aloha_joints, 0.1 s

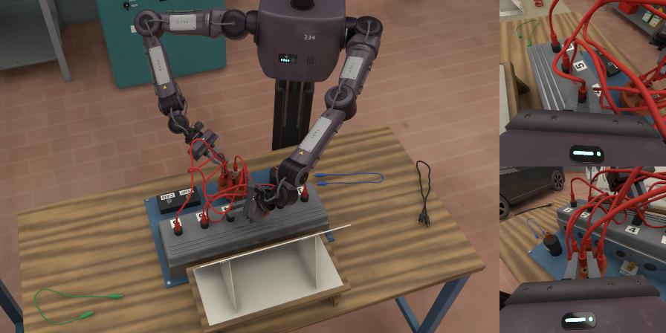R joints 40 90 -83 114 -4 30 -131, 408 -228 151, 38 81 -44, 90 -43 0, 14. L joints 78 -11 -105 21 -37 50 -131, 625 -167 168, -7 -79 -61, -100 9 0, 14. Torso joints 800. Base. Camera 1649 -6 1590, -65 -7 -76, -11 99 1
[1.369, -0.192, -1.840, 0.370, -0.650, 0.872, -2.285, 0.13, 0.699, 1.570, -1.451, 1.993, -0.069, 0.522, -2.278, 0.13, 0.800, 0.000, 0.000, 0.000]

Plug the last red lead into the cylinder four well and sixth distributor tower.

[1.354, -0.215, -1.873, 0.335, -0.630, 0.883, -2.270, 0.00, 0.701, 1.567, -1.448, 1.990, -0.073, 0.524, -2.276, 0.00, 0.799, 0.000, 0.000, 0.000]
